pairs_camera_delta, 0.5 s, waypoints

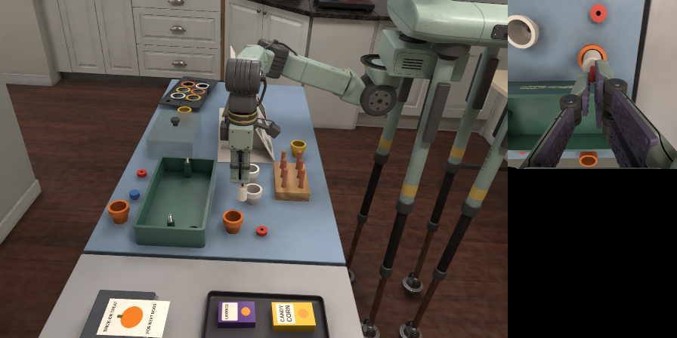R -33 14 938, -5 83 55, -4 55 -83, 4. Base. Camera 710, 5 -83 -55

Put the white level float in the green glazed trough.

position x=+0 y=+0 z=+0 rotation rx=+0.0 ry=+0.0 rz=+0.1 grip=-4 | base forward=+60 left=-34 turn_left=-0.3
